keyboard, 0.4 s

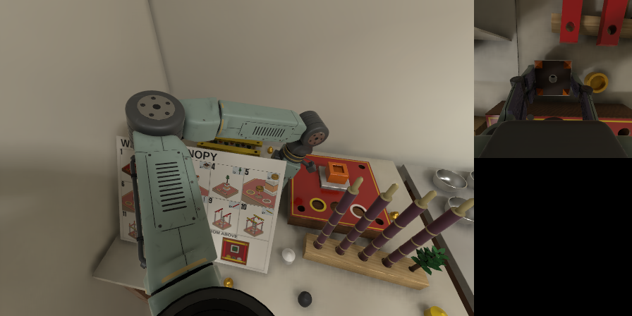R 116 546 435, -28 96 5, 17 0 99, 58. Base. Head -14 44. Camera 1345, 0 70 72, 100 0 0

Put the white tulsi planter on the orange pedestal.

> d1 r9 x9
